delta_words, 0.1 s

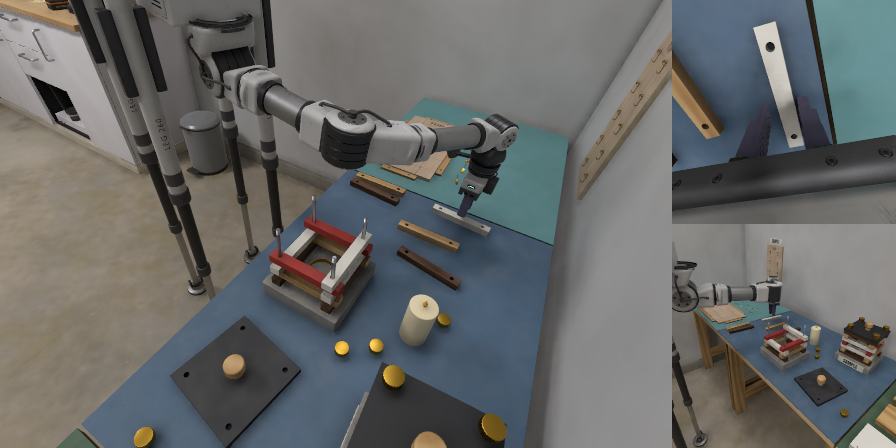R 380 561 675, 1 100 1, 58 -1 81, 31. Base. Camera 613, 4 69 73, 100 -6 0

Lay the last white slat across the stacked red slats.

R left 1 down 21 ccw 1 B500500500
